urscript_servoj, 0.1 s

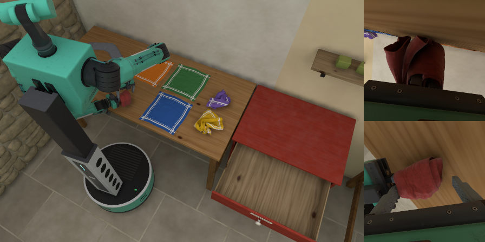R joints 67 14 -127 87 -98 43 -160, 397 -31 882, -22 14 -96, 81 -52 -26, 108. L joints -23 -9 -13 76 125 -25 33, 389 -19 853, 81 -53 -24, 54 84 -1, 8. Torso joints 938. Base. Camera -537 -849 2385, 48 20 -85, 34 -94 -4
servoj([1.1656, 0.2487, -2.2201, 1.5123, -1.7098, 0.7420, -2.7968]) # right
rq_move(4) # right
servoj([-0.3942, -0.1528, -0.2213, 1.3240, 2.1855, -0.4284, 0.5822]) # left
rq_move(236) # left
set_torso([0.938])
set_base([0.000, 0.000, 0.0000])

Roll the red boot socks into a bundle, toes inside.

servoj([-0.4090, -0.1463, -0.2214, 1.3402, 2.1851, -0.4310, 0.5859]) # left
rq_move(234) # left
set_base([0.000, 0.000, -0.0005])
